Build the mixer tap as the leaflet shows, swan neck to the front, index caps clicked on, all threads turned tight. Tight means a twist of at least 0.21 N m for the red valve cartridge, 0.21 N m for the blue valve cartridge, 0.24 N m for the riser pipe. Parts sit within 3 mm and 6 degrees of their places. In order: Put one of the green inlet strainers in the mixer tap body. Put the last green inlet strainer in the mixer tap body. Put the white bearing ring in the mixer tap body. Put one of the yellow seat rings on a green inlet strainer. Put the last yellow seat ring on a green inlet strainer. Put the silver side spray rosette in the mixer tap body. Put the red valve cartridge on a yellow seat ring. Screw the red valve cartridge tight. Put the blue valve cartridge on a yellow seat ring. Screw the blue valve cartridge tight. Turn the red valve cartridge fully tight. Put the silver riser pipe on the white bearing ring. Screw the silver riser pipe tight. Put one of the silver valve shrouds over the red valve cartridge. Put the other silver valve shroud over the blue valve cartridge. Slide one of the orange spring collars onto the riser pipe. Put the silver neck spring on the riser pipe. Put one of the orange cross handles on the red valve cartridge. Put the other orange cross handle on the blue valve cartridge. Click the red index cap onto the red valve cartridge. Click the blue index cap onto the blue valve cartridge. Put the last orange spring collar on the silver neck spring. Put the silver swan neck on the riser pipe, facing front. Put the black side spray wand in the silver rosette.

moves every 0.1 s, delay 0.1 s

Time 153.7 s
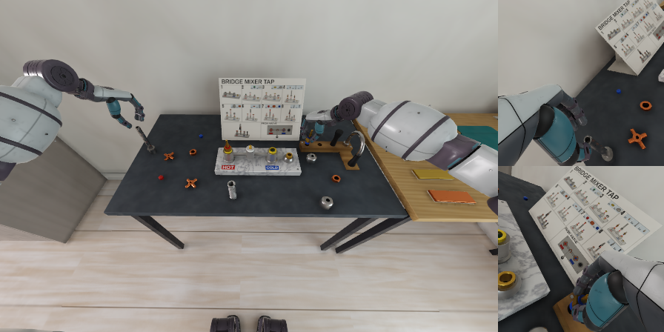C551 R574634405500600501446499584019t522538652i534574653m509579655e649574286 L380610395500600499464499407034t521469653i534415655m509415654e352583264 E501552

R459479478499493500500e498493506
R453482476499492500500e495496508
R453482476500492500500t501527491i498490497m499483493e494498509
R453482476500492501500e492499510
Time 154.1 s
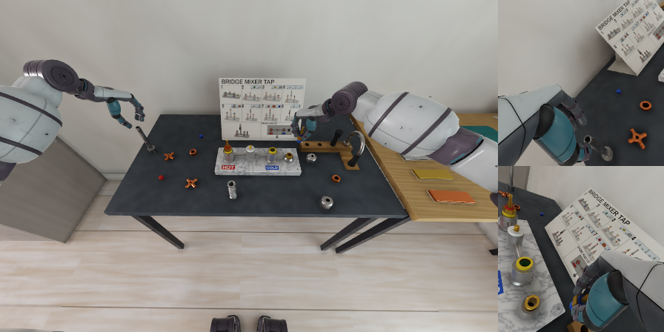C551 R558625396500600501439499579019t522538652i534574653m509579655e649571289 L380610395500600499464499407034t521469653i534415655m509415654e353583264 E501552

R453482475499492501500e490499512
R453481476499492500500e489498514
R457484477499493500500
R466496483499494500500
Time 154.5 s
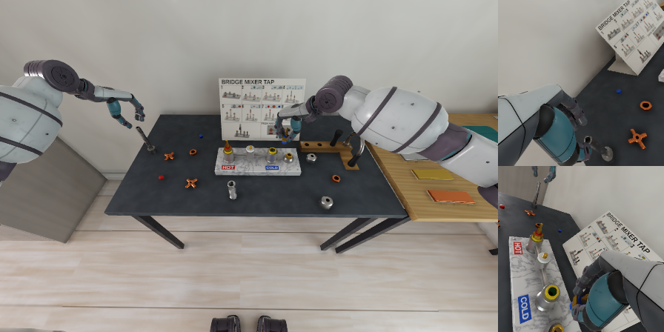C551 R539617386500600501430499571019t522538652i534574654m509579655e645570293 L380610395500600499464499407034t521469653i534415655m509415654e352583264 E501552

R478509489500496500500
R489515494
R497512498
R501506500
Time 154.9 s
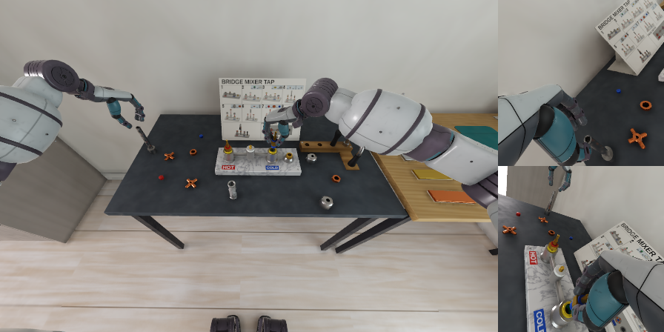C551 R528618380500600501426499567019t522538652i534574654m509579655e641573296 L380610395500600499464499407034t521469653i534415655m509415654e353583264 E501552

Rt500527491i498491497m499483492
hold
hold
R500504500
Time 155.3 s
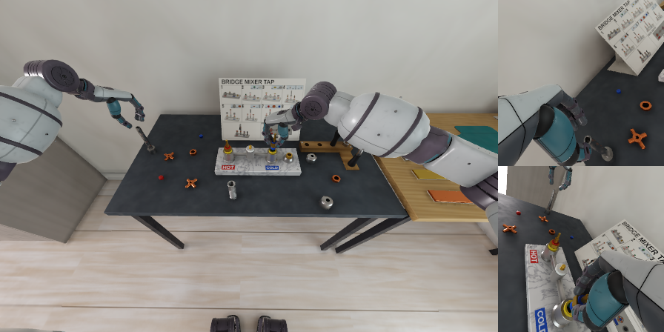C551 R528620380500600501426499567019t522538652i534574654m509579655e641574296 L380610395500600499464499407034t521469653i534415655m509415654e353583264 E501552

R500508500
R500510500
R500508500
R500507500
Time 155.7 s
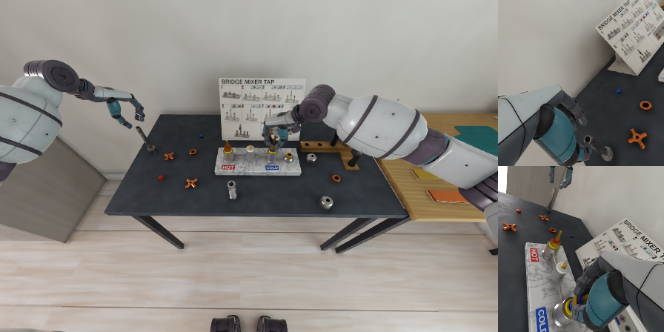C551 R528623380500600501426499567019t522538653i534574654m509579655e641575295 L380610395500600499464499407034t521469653i534415655m509415654e353583264 E501552

R500506500
hold
R500501500
Rm499482491
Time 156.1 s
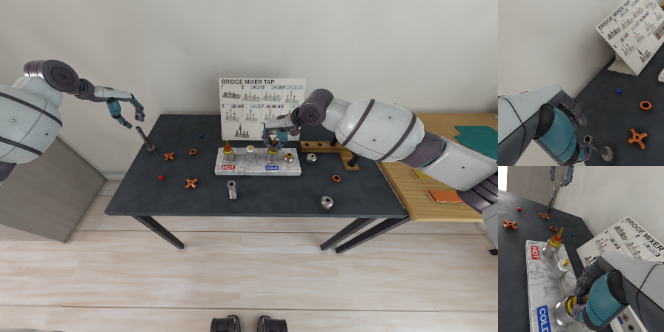C551 R528626380500600501426499567019t522538653i534574654m509579655e641576295 L380610395500600499464499407034t521469653i534415655m509415654e353583264 E501552

hold
hold
R499502500
R499504500
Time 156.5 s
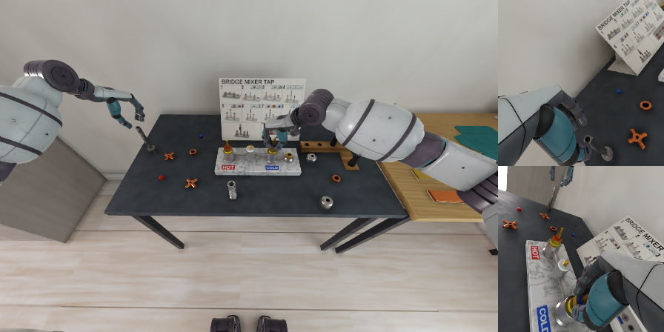C551 R528626380500600501426499567019t522537653i533574654m509579654e641576295 L380610395500600499464499407034t521469653i534415655m509415654e353583264 E501552

R500505500499500500500
R500504499
R500503501t502529490i498489496m499486495
hold
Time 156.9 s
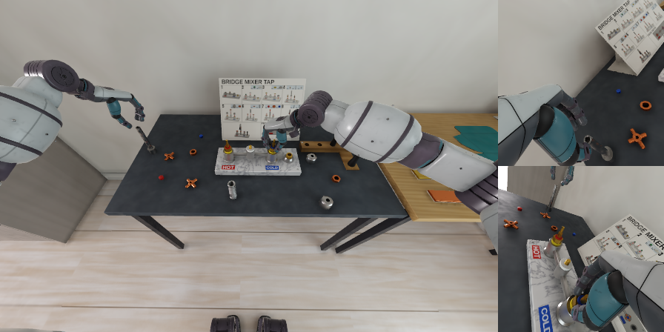C551 R528627379499600500426500567019t522536653i533573654m509578653e640577295 L380610395500600499464499407034t521469653i534415655m509415654e353583264 E501552

hold
R500502501500516499500e498509498
R500502501500533499500
R500502500500542500500
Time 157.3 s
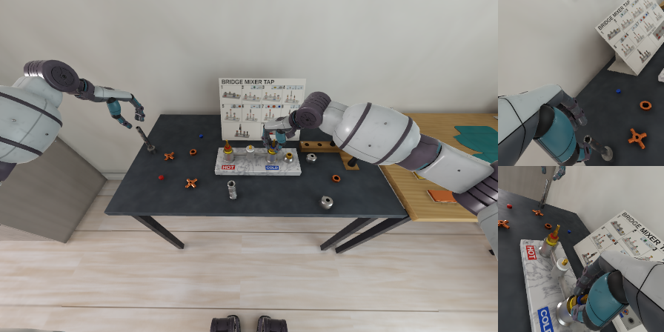C551 R528627380500600500437500577019t523537653i534573653m509578654e640578295 L380610395500600499464499407034t521469653i534415655m509415654e353583264 E501552

R500502500500545500500
R501502500500548499500e473520515
R501502500500550499500
R500502499500551499500e458520523
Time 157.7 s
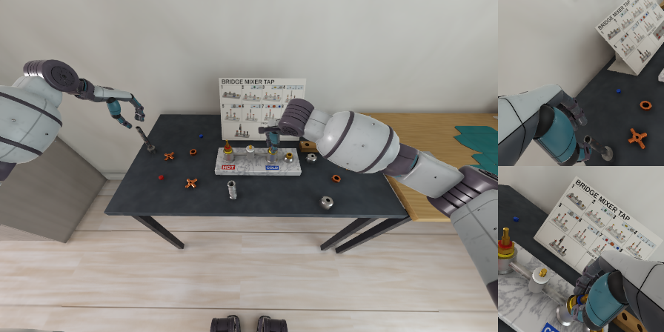C551 R528627380499600500498500600019t523537653i534574654m509579654e633586297 L380610395500600499464499407034t521469653i534415655m509415654e353583264 E501552

R500501499500552499500
R500501498500545498500
R500501498500532498500
R499501497499522498500e482493516
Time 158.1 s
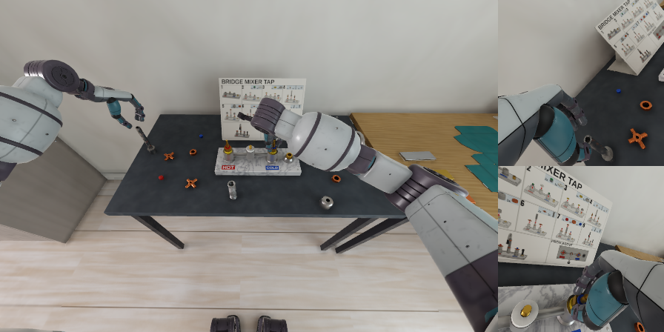C551 R528627380499600501561500579019t523538653i534574654m509579654e615595305 L380610395500600499464499407034t521469653i534415655m509415654e353583264 E501552

R499501497499518499500e496464524
R500501497499517499500e501449527
R500501497499517500500e499450524
R500501498499520500500e493449524
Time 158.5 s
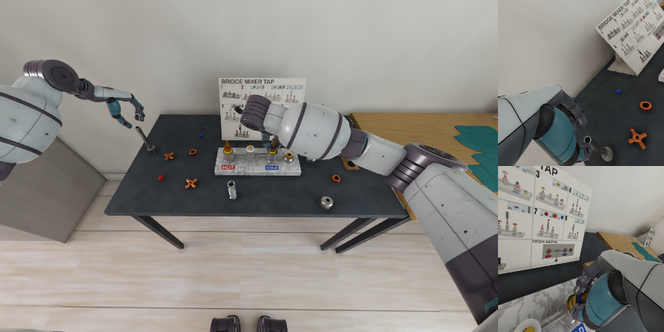C551 R528627380500600501579499561019t524538653i534575654m510580654e610584314 L380610395500600499464499407034t521469653i534415655m509415654e352583264 E501552

R500501497499526501500e486445525
R501501497499532500500e480447524
R500500497499528500500t500515495i498493497m499491497e480462518
R500500497499515500500t500502500i500499500m500499500
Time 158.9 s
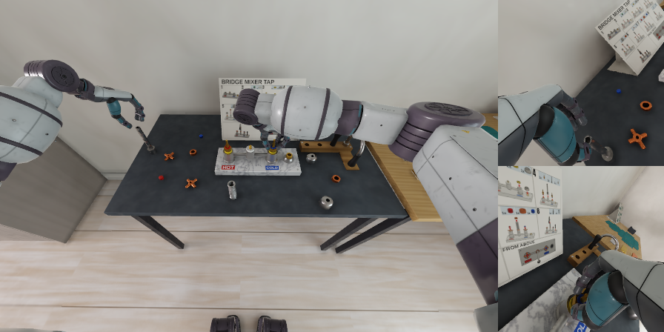C551 R528628380500600501597499526019t524538653i534575654m510579654e605562324 L380610395500600499464499407034t521469653i534415655m509415654e353583264 E501552

Rt499500500i500501500m500501500
Rt499499500
Rm500501500
Rt499500500i499500500m500501500
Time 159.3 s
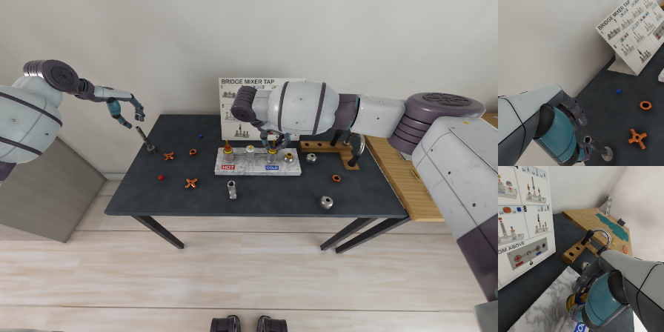C551 R528627380500600501598500519023t525536653i535578654m509581654e602558326 L380610395500600499464499407034t521469653i534415655m509415654e352583264 E501552

Rt499497500i499503500m500505500
Rt497492500i499510500m500508500
Rt497491499i499511499
Rt498495500i499510500m500503500
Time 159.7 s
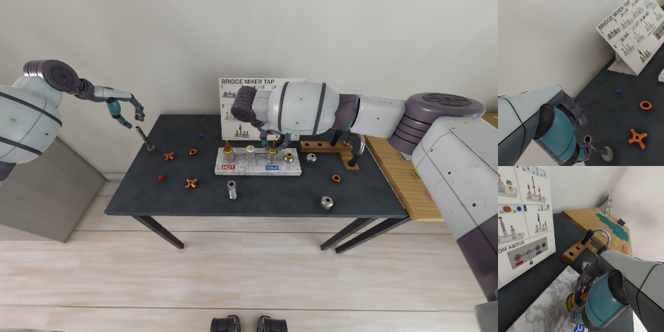C551 R528628380500600500598500519031t524533653i534582655m510585654e602558326 L380610395500600499464499407034t521469653i534415655m509415654e353583264 E501552

Ri500503500
Ri500499500m500499500
R500501501e499496501
R501503502i500498500e499492502
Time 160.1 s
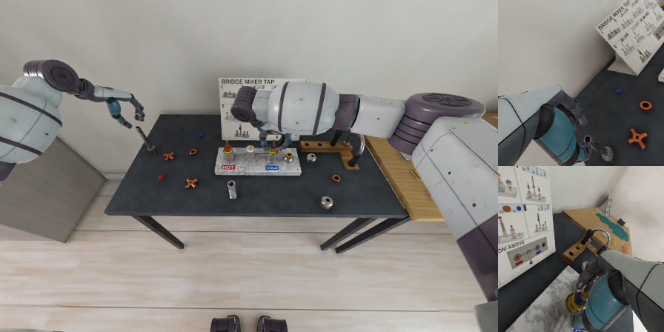C551 R528628380500600500598500519041t522527653i533589654m510588654e602558326 L380610395500600499464499407034t521469653i534415655m509415654e353583264 E501552

R501503502500491500500t500498500i500502500m500503500e505488500
R500502501500471500500
R500500500500455500500e532478488
R501500499500449501500
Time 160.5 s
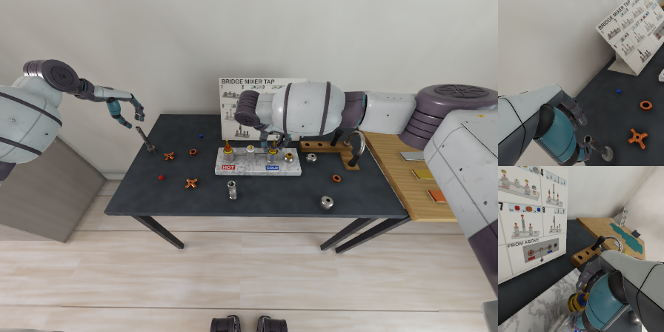C551 R528629380501600500590499545044t522526653i533590654m510591654e605553326 L380610395500600499464499407034t521469653i534415655m509415654e353583264 E501552

R501499499500448501500e544479478
R501500499500447501500
R500499500500447501500e545485471
R501500499499448502500
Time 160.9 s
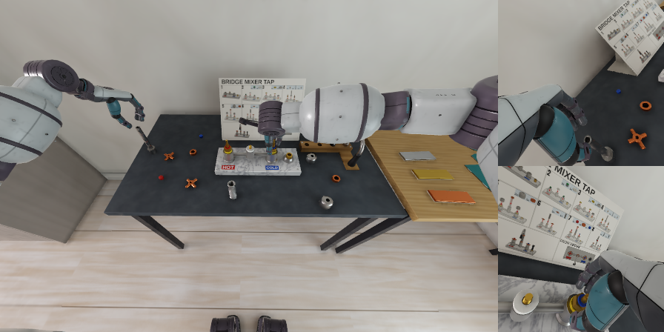C551 R528629380502600500534500594045t522526653i533591654m510591654e621545318 L380610395500600499464499407034t521469653i534415655m509415654e353583264 E501552

R501499500500450502500e537487472
R501501500500455502500
R500499500499459503500
R500499501499465503500e512485489
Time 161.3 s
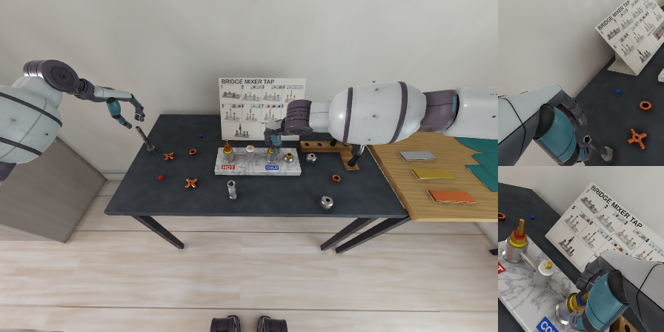C551 R528629380502600500465501594045t522526653i533591654m510591654e635539309 L380610395500600499464499407034t521469653i534415655m509415654e352583264 E501552

R501499501500471502500e505479495
R501499501500474502500e499477500
R500500500499475501500
R500499500499476501500
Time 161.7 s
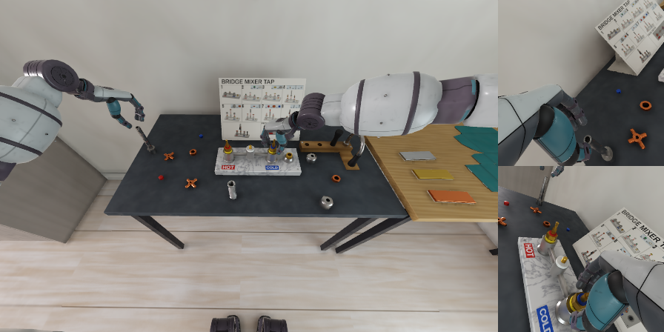C551 R528629380501600501433500574045t522526653i533591654m510591654e638531306 L380610395500600499464499407034t521469653i534415655m509415654e352583264 E501552

R500499501499477501500
R500500501499477501500e501522500
R499501500499476501500e504538498
R500501500499474501500e502546498
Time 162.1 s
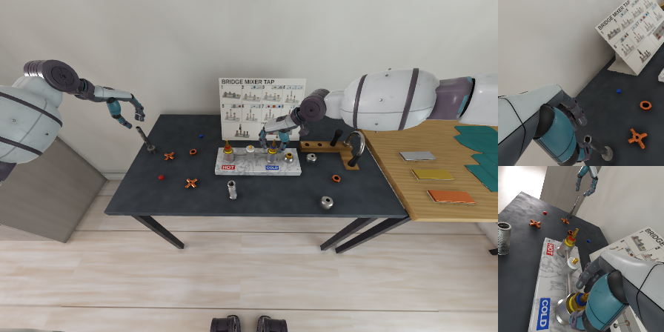C551 R528629380501600501409500542045t522526653i533591654m510591654e637533307 L380610395500600499464499407034t521469653i534415655m509415654e353583264 E501552

R500501500499469500500e495553501
R500499501499465500500e486554505
R500501500499460500500e475551512
R500502500499453500500
